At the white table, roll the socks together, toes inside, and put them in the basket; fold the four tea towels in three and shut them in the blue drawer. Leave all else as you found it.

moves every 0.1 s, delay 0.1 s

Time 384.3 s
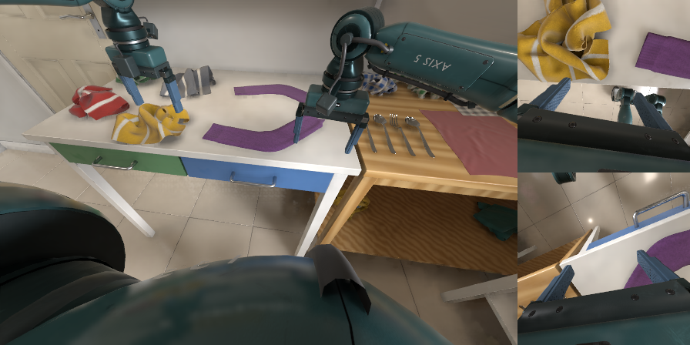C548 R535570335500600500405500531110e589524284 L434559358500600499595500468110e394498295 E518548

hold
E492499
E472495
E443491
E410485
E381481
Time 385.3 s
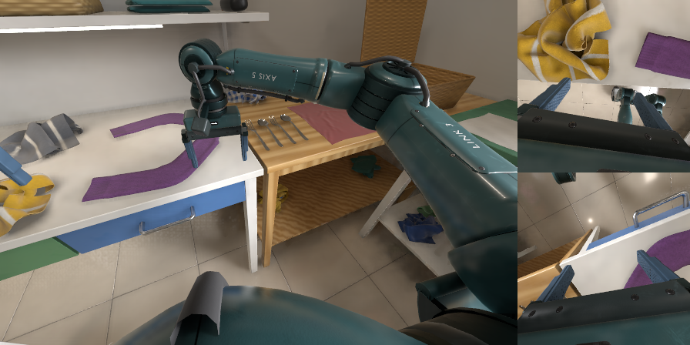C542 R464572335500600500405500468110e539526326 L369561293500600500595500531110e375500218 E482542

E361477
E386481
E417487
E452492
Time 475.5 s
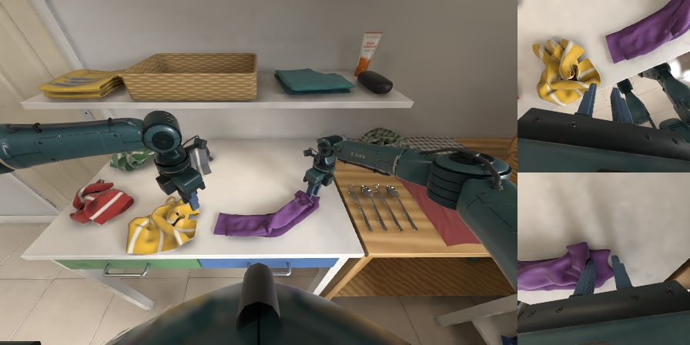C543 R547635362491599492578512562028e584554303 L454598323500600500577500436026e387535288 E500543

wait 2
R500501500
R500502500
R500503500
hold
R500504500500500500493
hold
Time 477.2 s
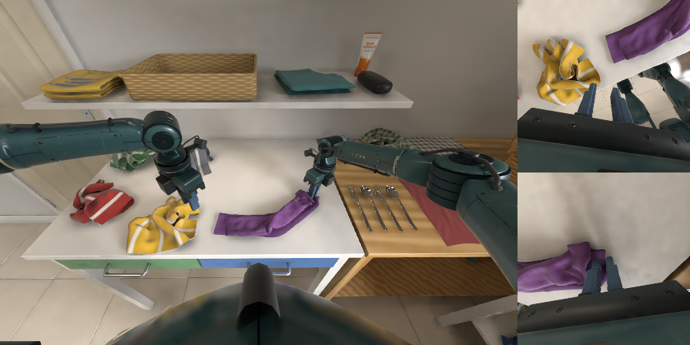C543 R548635362491599493578512561010e584555303 L454598323500600500577500436026e387535289 E500543

hold
R498503498499499500497
hold
R499504499500500500504
hold
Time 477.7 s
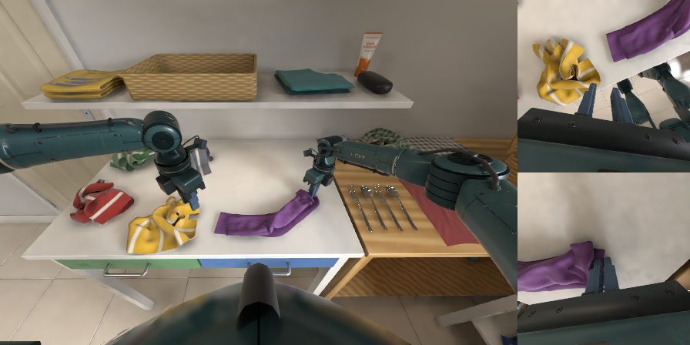C543 R547635362491599492578512562004e584555303 L454598323500600500577500436026e387535289 E500543

R500504499500500500495
hold
hold
hold
hold
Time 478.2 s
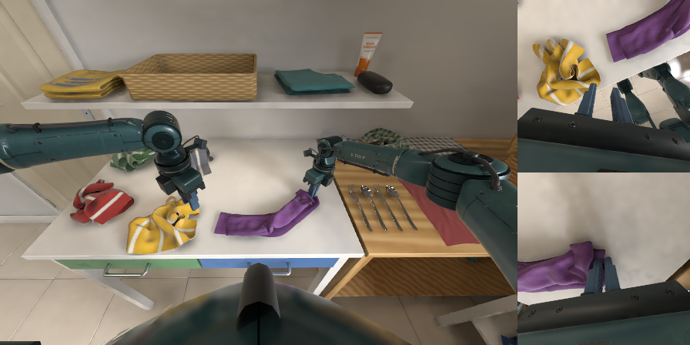C543 R547635362490599493578512562006e584555303 L454598323500600500577500436026e387535289 E500543

hold
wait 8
R500500499501500499500
R499498498501500497500
R498494497503501495500
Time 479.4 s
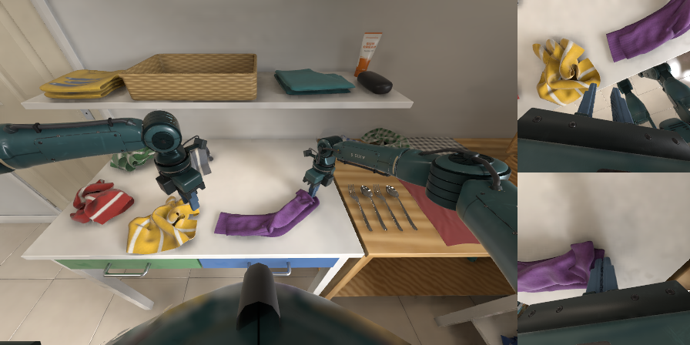C543 R547635362491599493578511562002e585555303 L454598323500600500577500436026e387535289 E500543

R497488497505501494500
R496484498506502493500
R495484497506502492500
R494486496506501491500
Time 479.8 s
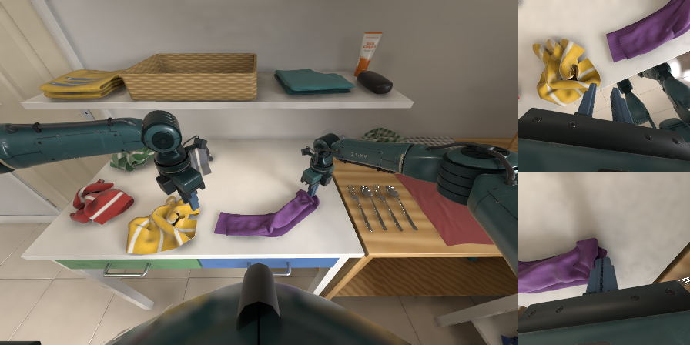C543 R546631361499600500579501561002e587550303 L454598323500600500577500436026e387535289 E500543

R493489495506501490500
R491492493507501490500
R489495492507500490500
R488496492507500489500
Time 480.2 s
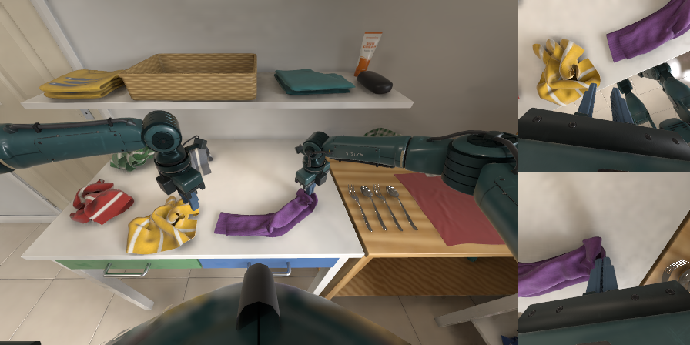C543 R543626359513599509580484559002e586545304 L454598323500600500577500436026e387535289 E500543

R488497492508500489500
R488498492508500490500
R489500491507500490500
R488504492506500491500
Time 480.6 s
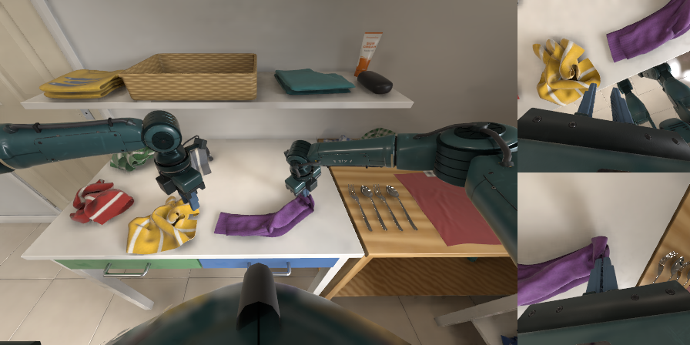C543 R538625355527594520576466556002e581543306 L454598323500600500577500436026e387535289 E500543

R488507492505500492500
R489509492505500493500
R490509492505500493500
R490509492505500494500
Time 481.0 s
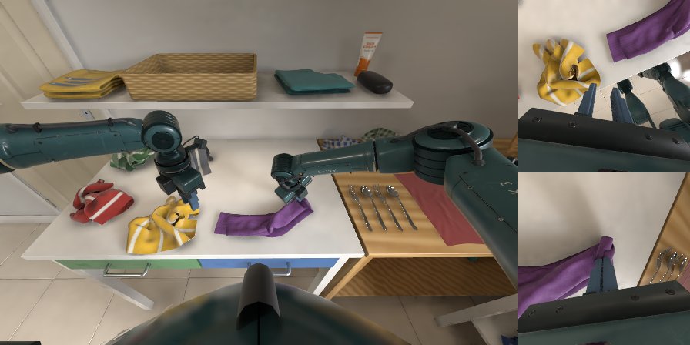C543 R533627352538588528571453552002e573544308 L454598323500600500577500436026e387535289 E500543

R491508493504500494500
R493506495503500495500
R495503497502500497500
hold
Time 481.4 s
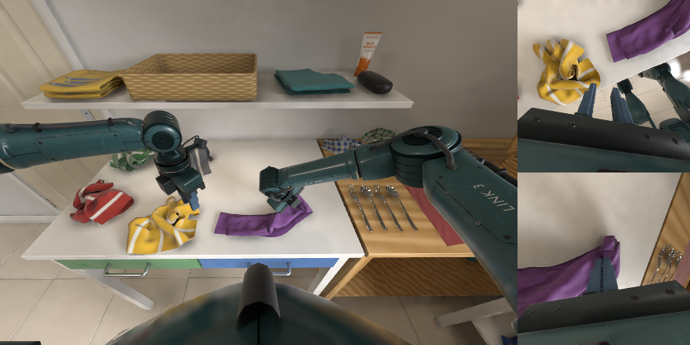C543 R530630349545583533567444549002e566547309 L454598323500600500577500436026e387535289 E500543

R499501499
hold
R500500500
hold
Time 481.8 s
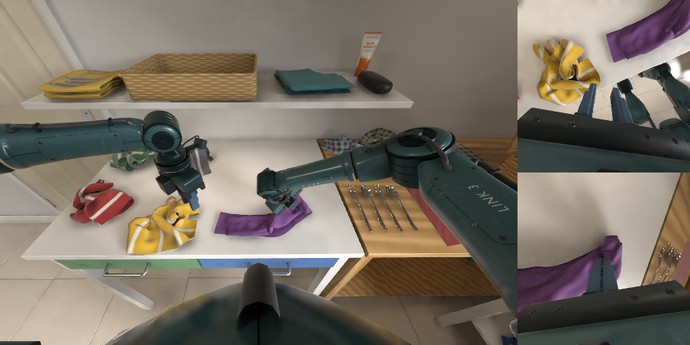C543 R529631348546582533566443549002e565547309 L454598323500600500577500436026e387535289 E500543

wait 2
R499503500499500501500
R498505500498500503510
R498504499
R498501499499500502514
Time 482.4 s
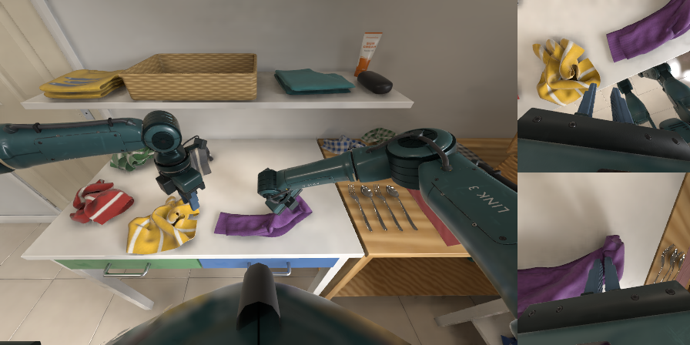C543 R528632348544584532568446550010e566547309 L454598323500600500577500436026e387535288 E500543

R497495497498500503500
R496489496496501506507
R495484496494502508500
R494481497493502510506
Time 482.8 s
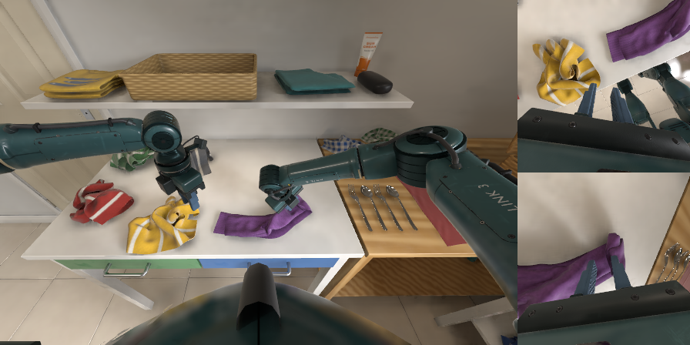C543 R527629347539588528571452551027e568546309 L454598323500600500577500436026e387535288 E500543

R496483498492502511500
R499487499492502512505
R504493502491501513500
R507497504490501514505
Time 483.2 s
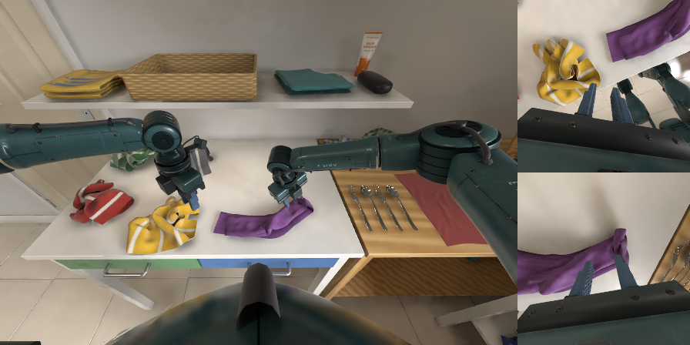C543 R526622346525595517579470554038e575543308 L454598323500600500577500436026e387535288 E500543

R510500506490501515500
R509500506491501515506
R509500506491501515500
R509500506490501516505
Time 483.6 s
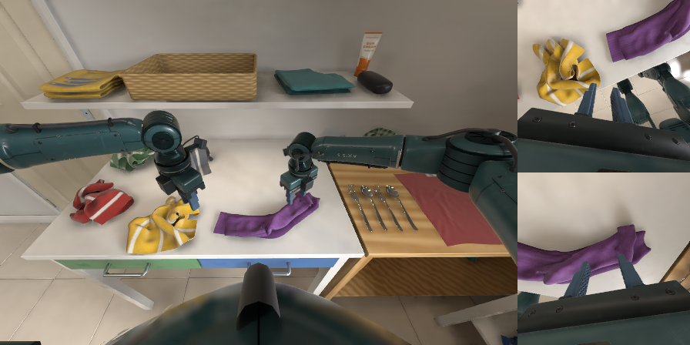C543 R529622349504600503583496555049e584545304 L454598323500600500577500436026e387535288 E500543

R510501505490501516500
R510501505490501515505
R509500505491501514500
R508500505492500513500
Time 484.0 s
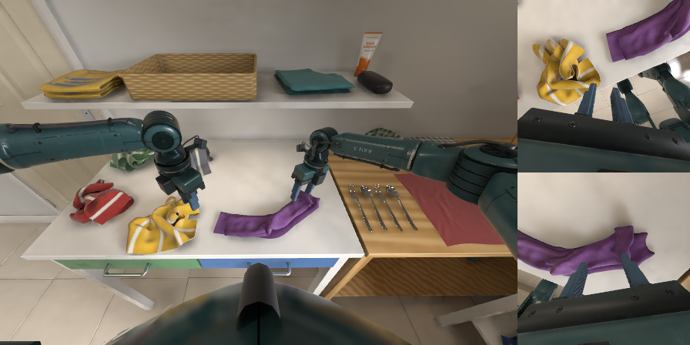C543 R533622351481597488582522553059e590549301 L454598323500600500577500436026e387535288 E500543

R506500504494500510500
R504501502496500506500
R502500501498500503500
hold
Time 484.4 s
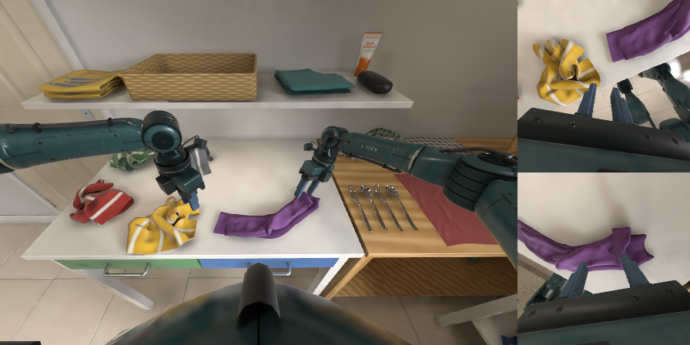C543 R536622352469593481578537550059e591553300 L454598323500600500577500436026e387535288 E500543

R500500500
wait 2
R498500499499502501500
R493499498498507504500e504498498
R486497496497515508500e509498496
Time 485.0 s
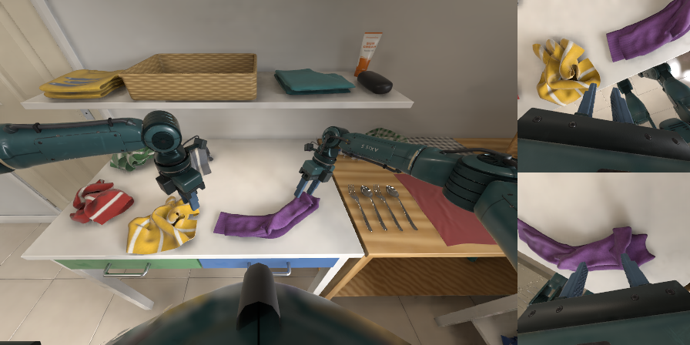C543 R535622352467592480579539548059e591553300 L454598323500600500577500436026e387535289 E500543

R479494494494522513500e514500492
R474490491490529517500e518502489
R472485491485535521500e522502485
R473479492480541523500e525502482
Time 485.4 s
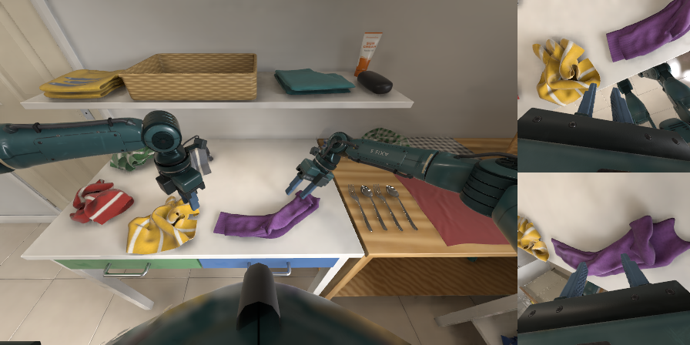C543 R526619349444581486580558514059e596553297 L454598323500600500577500436026e387535288 E500543

R477474494474545525500e527502478
R483471496469546526500e526500478
R491472499465545526500e525501476
R499475501462544525500e523502476
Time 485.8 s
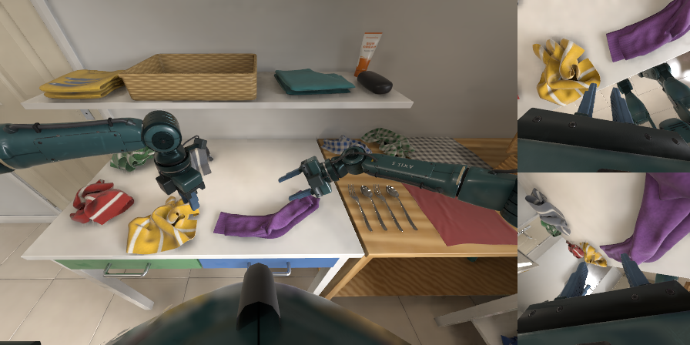C543 R517608347416554506542572445059e606553289 L454598323500600500577500436026e387535289 E500543

R506479502463540524500e521500477
R510485502465535521500e518499479
R512491502469529518500e514499482
R511494501475523514500
